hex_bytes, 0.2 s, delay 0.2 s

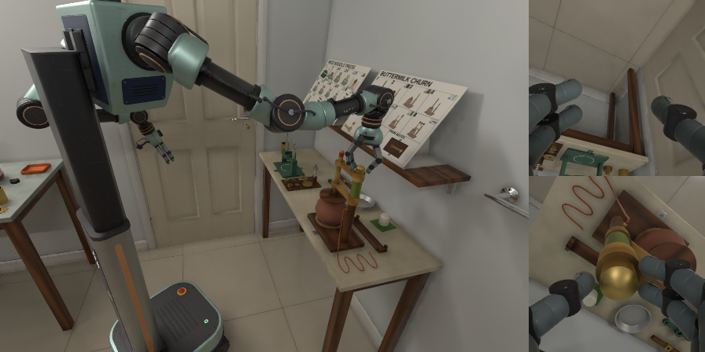R 345 402 812, -1 100 -1, -81 0 58, 34, tips 0 -26 145, 12 25 146, -12 25 147. L -447 529 1125, 29 93 23, -64 1 77, 54, tips 0 36 146, 12 -35 146, -12 -35 147. Base. Camera 758, 1 48 88, 100 -3 0

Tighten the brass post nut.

800800800800800800D2F8007CB8048007F3800800800800800800800800800800925800800800800800800800800800800800800
